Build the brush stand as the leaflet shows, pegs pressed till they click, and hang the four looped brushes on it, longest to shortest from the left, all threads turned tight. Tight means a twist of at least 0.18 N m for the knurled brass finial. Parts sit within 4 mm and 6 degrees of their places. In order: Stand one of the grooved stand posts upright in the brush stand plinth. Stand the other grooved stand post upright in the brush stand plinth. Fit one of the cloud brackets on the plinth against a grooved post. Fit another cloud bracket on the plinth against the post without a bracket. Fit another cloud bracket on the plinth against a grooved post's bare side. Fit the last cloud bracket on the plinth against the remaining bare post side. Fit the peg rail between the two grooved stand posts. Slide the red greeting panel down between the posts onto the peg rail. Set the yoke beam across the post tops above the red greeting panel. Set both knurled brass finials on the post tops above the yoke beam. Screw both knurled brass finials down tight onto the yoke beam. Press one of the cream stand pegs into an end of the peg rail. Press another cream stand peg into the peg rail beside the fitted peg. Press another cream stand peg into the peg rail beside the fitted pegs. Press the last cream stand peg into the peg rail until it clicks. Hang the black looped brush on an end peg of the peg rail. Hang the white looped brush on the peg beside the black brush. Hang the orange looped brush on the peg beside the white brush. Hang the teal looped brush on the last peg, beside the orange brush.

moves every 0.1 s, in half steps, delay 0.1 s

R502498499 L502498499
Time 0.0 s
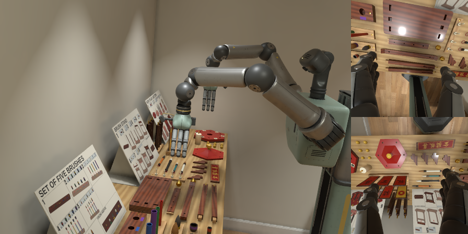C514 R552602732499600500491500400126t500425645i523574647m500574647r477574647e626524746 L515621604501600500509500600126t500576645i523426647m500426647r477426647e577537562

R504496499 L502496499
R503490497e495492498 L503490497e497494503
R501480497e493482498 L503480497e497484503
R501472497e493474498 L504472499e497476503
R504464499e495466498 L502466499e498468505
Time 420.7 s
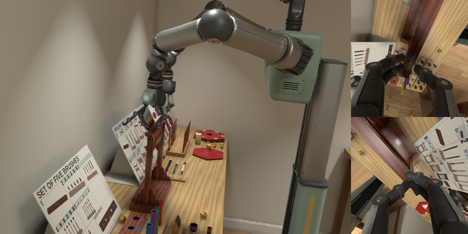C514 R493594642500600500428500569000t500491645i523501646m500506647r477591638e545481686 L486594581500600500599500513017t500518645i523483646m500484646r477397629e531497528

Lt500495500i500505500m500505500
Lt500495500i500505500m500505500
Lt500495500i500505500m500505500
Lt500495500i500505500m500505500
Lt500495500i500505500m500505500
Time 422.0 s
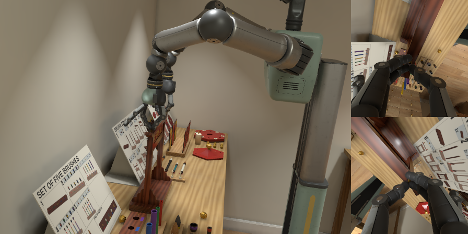C514 R493594642500600500428500569000t500491645i523501646m500506647r477591638e545481686 L486594581500600500599500513000t500507645i523496646m500493647r477402633e531497528

Rm500496498 Lt500503500i500494501m500499499r500502502
Rt500502499 Lt500513500i500485501m500488500r500495496
Lt500518500i500479501m500482500r500491493
Lt500518500i500482500m500483500r500494495
hold
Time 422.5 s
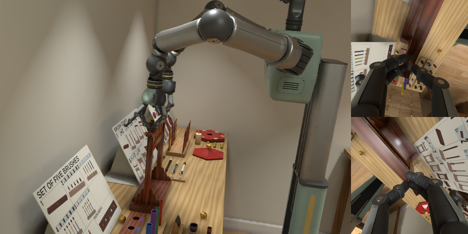C514 R493594642500600500428500569000t500491645i523501646m500505647r477591638e545481686 L486594581500600500599500513013t500515645i523485647m500485647r477402633e531497528

Rm500497499 Lr500497498
hold
hold
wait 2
L503496503
L503492503
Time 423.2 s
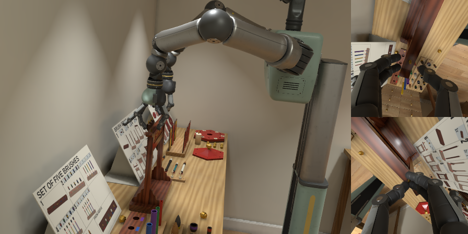C514 R493594642500600500428500569000t500491645i523501646m500506647r477591638e545481686 L486594581500600500599500513036t500528645i523474646m500474647r477398630e531497528

L503484503
L504478500
L504474500
L503472503
L503476503
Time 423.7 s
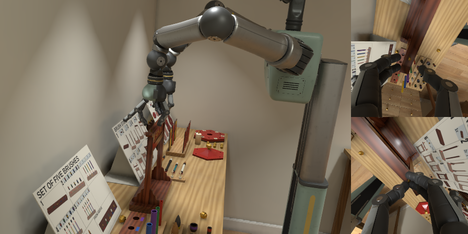C514 R493594642500600500428500569000t500491645i523501646m500506647r477591638e545481686 L486589581500600500599500513036t500528645i523474646m500474647r477398630e532495528

L503482503
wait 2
Rt500503499m500496498 L503498501
hold
L503500501t500499500i500501500m500501500
Rt500502499 L503510501t500497499i500502499m500503499r500500499
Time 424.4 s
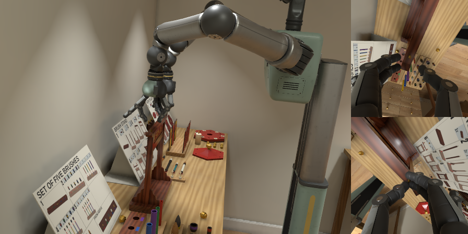C514 R493594642500600500428500569000t500491645i523501646m500505647r477591638e545481686 L486587581500600500599500513036t500528645i523474646m500474647r477398630e532494528

L503520501499500498500t500499500i500501500m500501500r500499499e492506512
L503524503r500498498e492508512
Rm500497499 L503524503r500497498e491514510
L503522501r500496497e493514505
L503516501r500498498e495510504
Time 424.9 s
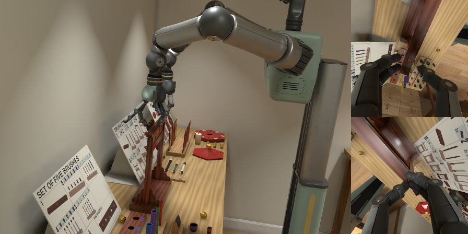C514 R493594642500600500428500569000t500491645i523501646m500505647r477591638e545481686 L486592581501600500599499513034t500527645i523475646m500475647r477399631e531496529

L503510501
hold
Lr500498498
Lt500498500i500501500m500502500r500498498
Lt500495500i500504500m500505500
Lm500505500
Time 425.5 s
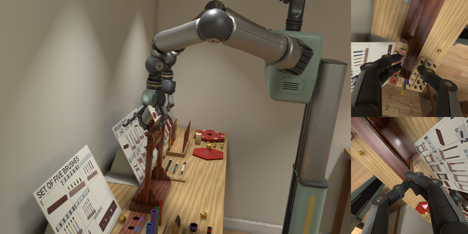C514 R493594642500600500428500569000t500491645i523501646m500506647r477591638e545481686 L485595581501600500599499513033t500526645i523475646m500476647r477400631e531497529

Lt500495500i500504500m500505500
Lt500495500i500504500m500505500
Lt500495500i500504500m500505500
Lt500495500i500504500m500505500
Rt500503499m500496499 Lt500495500i500504500m500505500
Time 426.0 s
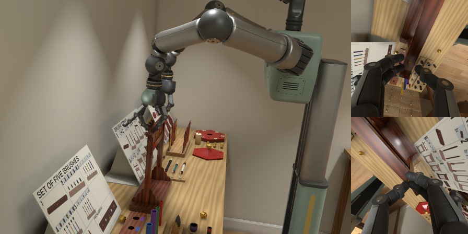C514 R493594642500600500428500569000t500491645i523501646m500506647r477591638e545481686 L485595581501600500599499513018t500519645i523481646m500483647r477400631e531497529

Lt500495500i500504500m500505500
Rm500496498 Lt500495500i500504500m500505500
Rm500496498 Lt500495500i500504500m500505500
Lt500495500i500504500m500505500
Rt500502499 Lt500495500i500504500m500506500
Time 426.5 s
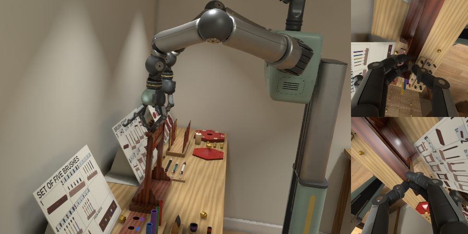C514 R493594642500600500428500569000t500491645i523501646m500505647r477591638e545481686 L485595581501600500599499513005t500513645i523487646m500490647r477400631e531497529

Lt500495500i500504500m500505500
Lt500495500i500504500
Li500504500
Rm500497499 Li500505500
Lt500499499i500502500m500503499
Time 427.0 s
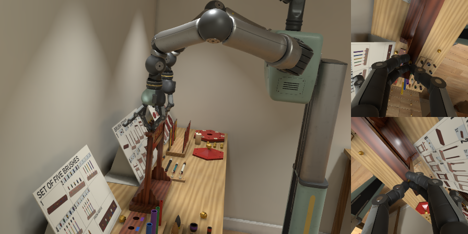C514 R493594642500600500428500569000t500491645i523501646m500505647r477591638e545481686 L485595581501600500599499513000t500508645i523492646m500493648r477400631e531497529

Lt500496498i500502499m500505498r500499499
Lt500495498r500501501
Lr500502502
Lm500505498r500502502
Lr500502502
hold
Lt500502500i500495501m500499499r500499499
Lt500513500i500486501m500489499r500496496
Lt500517500i500481501m500487499r500494495
Lt500518500i500483501m500483500
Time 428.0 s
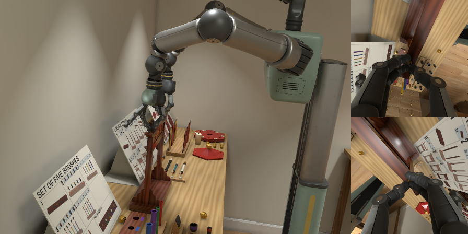C514 R493594642500600500428500569000t500491645i523501646m500506647r477591638e545481686 L485595581501600500599499513000t500509645i523491646m500491647r477402634e531497529

Li500489500
Li500495500m500492500
hold
hold
Rt500503499m500496498
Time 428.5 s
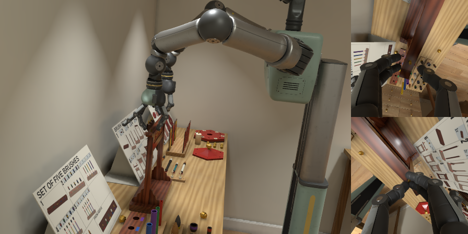C514 R493594642500600500428500569000t500491645i523501646m500506647r477591638e545481686 L485595581501600500599499513035t500527645i523474647m500474647r477397629e531497529

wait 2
Rt500502499
L504496500
L504492500
L503484503
Rm500497499 L503478503
L503474503
L503472501
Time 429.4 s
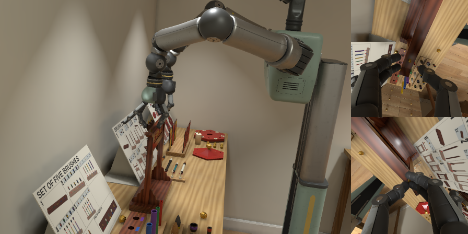C514 R493594642500600500428500569000t500491645i523501646m500505647r477591638e545481686 L486592581501600500599499513035t500527645i523474647m500474647r477397629e531496529

L503476501
L503482503
L503490503
hold
hold
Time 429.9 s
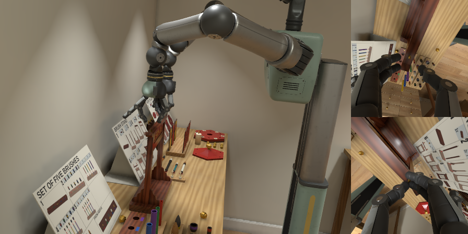C514 R493594642500600500428500569000t500491644i523501646m500506647r477591638e545481686 L486587581501600500599499513035t500527645i523474647m500474647r477397629e532494529

L503508501i500501500m500501500
L503520503501500502500
L503526503
L504526500
L503522501
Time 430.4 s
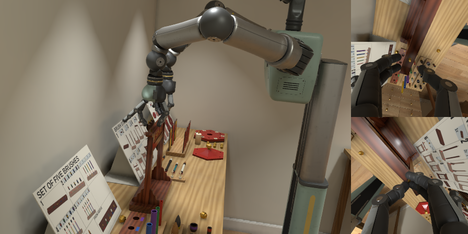C514 R493594642500600500428500569000t500491644i523501646m500506647r477591638e545481686 L485592581500600500599500513035t500527645i523475647m500475647r477397629e532496528

L503518503e495502508
Le495502508
Rt500503499m500496498
hold
Lt500498500i500502500m500502500
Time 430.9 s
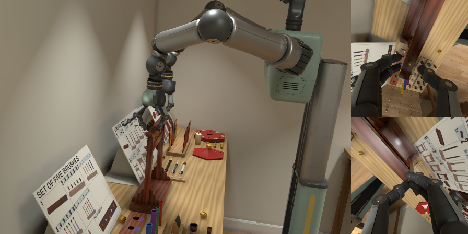C514 R493594642500600500428500569000t500491644i523501646m500505647r477591638e545481686 L486595581500600500599500513035t500527645i523475647m500475647r477397629e531497529

Rt500502499 Lt500494500i500505500m500505500
L503498501i500505500m500505500
Lt500494500i500505500m500505500
Lt500494500i500505500m500505500
Rm500497499 Lt500494500i500505500m500505500
Lt500495500i500505500m500505500
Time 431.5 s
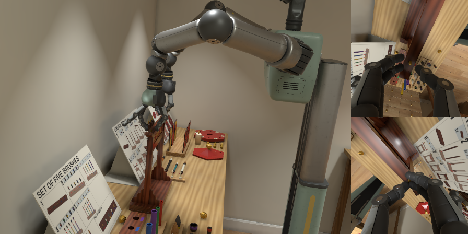C514 R493594642500600500428500569000t500491644i523501646m500505647r477591638e545481686 L485595581500600500599500513021t500520645i523482647m500482647r477397629e531497529

Lt500495500i500505500m500506500
Lt500495500i500505500m500506500
Lt500495500i500505500m500506500
Lt500495500i500505500m500506500
Lt500495500i500505500m500506500
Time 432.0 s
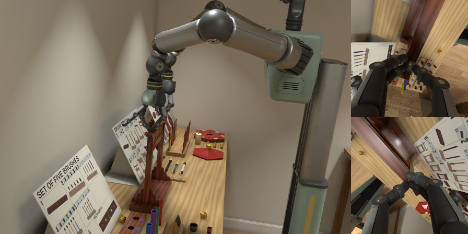C514 R493594642500600500428500569000t500491644i523501646m500506647r477591638e545481686 L485595581500600500599500513006t500513645i523489647m500489647r477397629e531497529

Lt500495500i500505500m500506500
Lt500495500i500505500
Lt500496499i500503499m500503499
Lt500492497i500505498m500507497r500503503
Lt500494498m500505498r500505505
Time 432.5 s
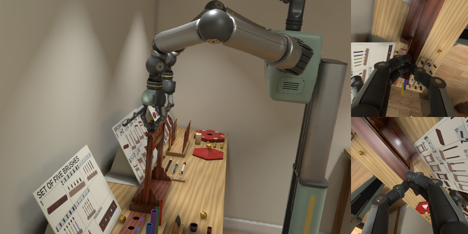C514 R493594642500600500428500569000t500491644i523501646m500506647r477591638e545481686 L485595581500600500599500513000t500508645i523495646m500494647r477397629e531497529

Lt500492496i500505498m500507497r500507506
Lt500495498i500502500m500506498r500507506
Lt500497499i500500501m500505498r500504503
Rt500503499m500496498 Li500499501
Lt500498499i500499501m500505498r500499499
Lt500503500i500494501m500499499r500497497
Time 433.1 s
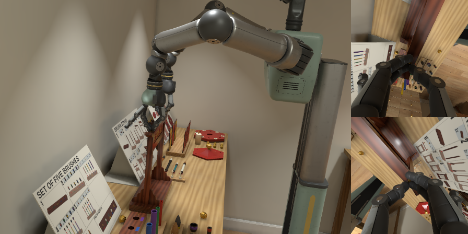C514 R493594642500600500428500569000t500491644i523501646m500506647r477591638e545481686 L485595581500600500599500513000t500507645i523498646m500493648r477406637e531497529

Rt500502499m500496499 Lt500513500i500483501m500489499r500494495
Lt500517500i500480501m500483499r500492494
Lt500518500i500481500m500483499
hold
Lr500499499
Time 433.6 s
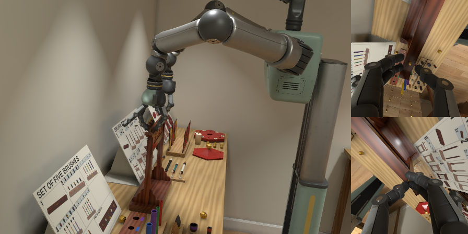C514 R493594642500600500428500569000t500491644i523501646m500505647r477591638e545481686 L485595581500600500599500513027t500522645i523478647m500478647r477398630e531497529

Lr500498498
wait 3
Rm500497498
hold
L503496501
L503492501
L503486503
L505478502
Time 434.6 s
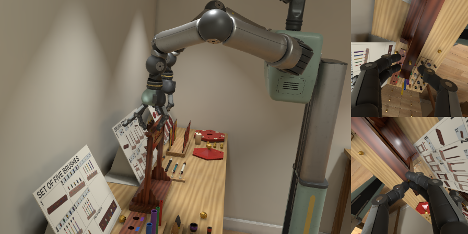C514 R493594642500600500428500569000t500491644i523501646m500506647r477591638e545481686 L485595581500600500599500513035t500527645i523474647m500474646r477399631e531497529

L504472500
L503472501
L503476503
L503482503
hold
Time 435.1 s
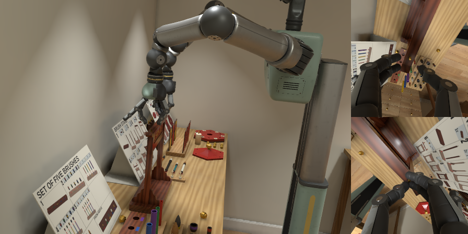C514 R493594642500600500428500569000t500491644i523501646m500506647r477591638e545481686 L486589581500600500599500513035t500527645i523474647m500474646r477399631e532495528

hold
hold
L503510501t500499500i500501500m500501500
L503522503
L505526502
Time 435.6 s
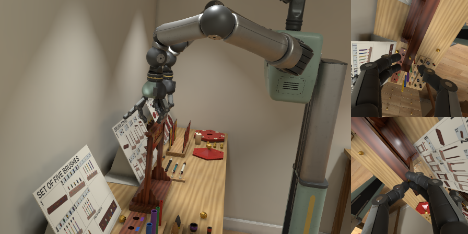C514 R493594642500600500428500569000t500491644i523501646m500506647r477591638e545481686 L485588581500600500599500513035t500527645i523474647m500474646r477399631e532495528

L503524501e492508512
L503522501
L503518501500500500500
L504508500
hold
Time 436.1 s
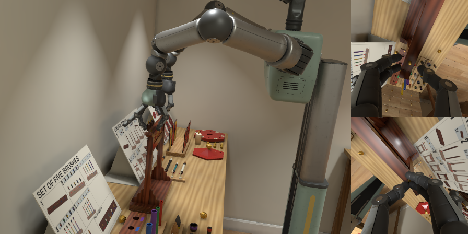C514 R493594642500600500428500569000t500491644i523501646m500506647r477591638e545481686 L485595581501600500599499513034t500526645i523475647m500475646r477399631e531497529

hold
Lt500498500i500502500m500501500r500498498
L503498503t500495500i500505500m500504500
Lt500495500
Lt500495500i500505500m500504500
Lt500495500i500505500m500504500
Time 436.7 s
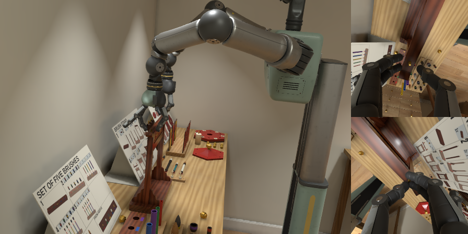C514 R493594642500600500428500569000t500491644i523501646m500506647r477591638e545481686 L486596581501600500599499513028t500523645i523479647m500478646r477400631e531498529

Lt500495500i500505500m500504500
Lt500495500i500505500m500504500
Lt500495500i500505500m500504500
Lt500495500i500505500m500504500
Lt500495500i500505500m500504500
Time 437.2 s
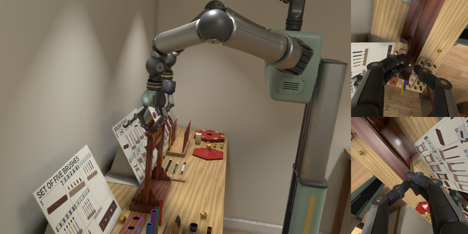C514 R493594642500600500428500569000t500491644i523501646m500506647r477591638e545481686 L486596581501600500599499513016t500517645i523485647m500483646r477400631e531498529

Lt500495500i500505500m500504500
Lt500495500i500505500m500504500
Lt500495500i500505500m500504500
Lt500495500i500505500m500504500
Lt500495500m500505500
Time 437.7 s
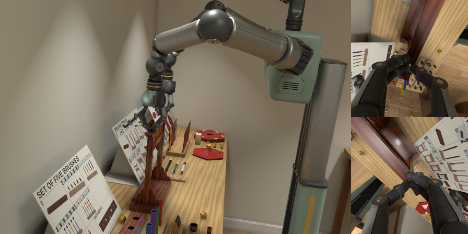C514 R493594642500600500428500569000t500491644i523501646m500506647r477591638e545481686 L486596581501600500599499513004t500510645i523492647m500489646r477400631e531498529

Lm500505500
Lt500498500m500505500
Lt500497499i500502499m500501499r500498498
Lt500495497i500504498m500503498r500501500
Lt500496498i500503499r500502501
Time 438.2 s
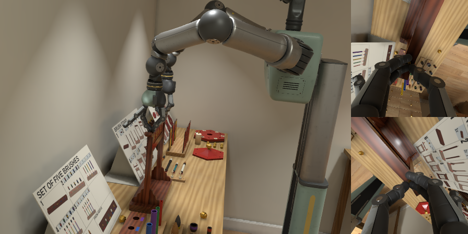C514 R493594642500600500428500569000t500491644i523501646m500506647r477591638e545481686 L486596581501600500599499513000t500507645i523496647m500493647r477400631e531498529

Lt500496498r500502502
Lr500499499
Lt500503500i500494501m500498500r500496497
Lt500514501i500484501m500489500
Lt500521501i500479501m500484500r500493494
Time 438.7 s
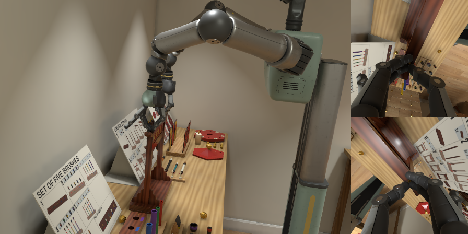C514 R493594642500600500428500569000t500491644i523501646m500506647r477591638e545481686 L486596581501600500599499513000t500506644i523496646m500491646r477404635e531498529

Lt500520500i500480500m500484500r500496496
Li500487500r500496496
hold
hold
hold
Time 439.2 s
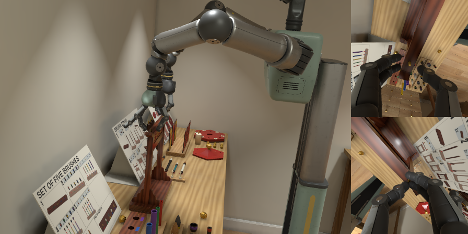C514 R493594642500600500428500569000t500491644i523501646m500506647r477591638e545481686 L486596581501600500599499513035t500527645i523474646m500474646r477401632e531498529

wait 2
L503496501
L503492501
L503484501
L503478503
L505474502
L505472502
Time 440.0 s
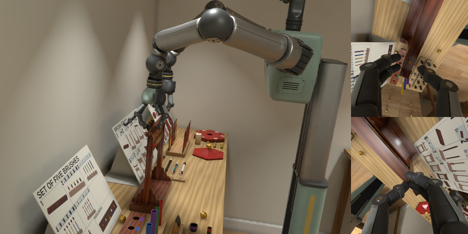C514 R493594642500600500428500569000t500491644i523501646m500506647r477591638e545481686 L485593581500600500599500513036t500528645i523474646m500474646r477401632e531496529

L503476501
L503482501
hold
hold
hold
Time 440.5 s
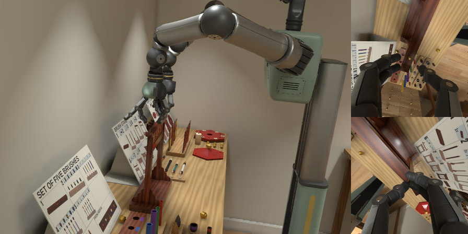C514 R493594642500600500428500569000t500491644i523501646m500506647r477591638e545481686 L486588581500600500599500513036t500528645i523474646m500474646r477401632e532494528

L501508504i500501500m500501500
L501518502t500496499i500503499m500503499r500498498
L503524501t500500501i500501500m500501500r500496497
L503524501t500497500i500503500m500503500r500497498
L503520501t500501501i500499501m500500501r500496496
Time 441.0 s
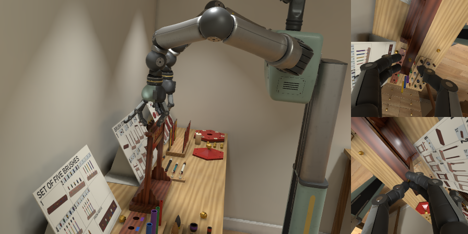C514 R493594642500600500428500569000t500491644i523501646m500506647r477591638e545481686 L485592581501600500599499513033t500526644i523476646m500475646r477401633e531496529

L504516500r500498498
L503508503t500501500m500499500r500498498
Lr500496496
L503498501r500496497
Lt500498500i500502500m500502500r500498498
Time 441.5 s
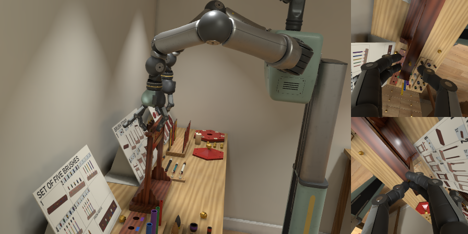C514 R493594642500600500428500569000t500491644i523501646m500506647r477591638e545481686 L485596581501600500599499513034t500527645i523475647m500475647r477400631e531498529

Lt500495500i500506500m500505500r500498498
hold
Lt500495500i500506500m500505500
Lt500495500i500506500m500505500
Lt500495500i500506500m500505500
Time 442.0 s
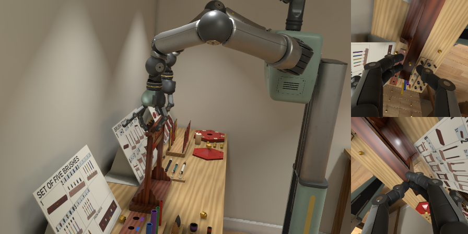C514 R493594642500600500428500569000t500491644i523501646m500506647r477591638e545481686 L485596581501600500599499513025t500522645i523480647m500480647r477397629e531498529

Lt500495500i500506500m500505500
Lt500495500i500506500m500505500
Lt500495500i500506500m500505500
Lt500495500i500506500m500505500
Lt500495500i500506499m500505500
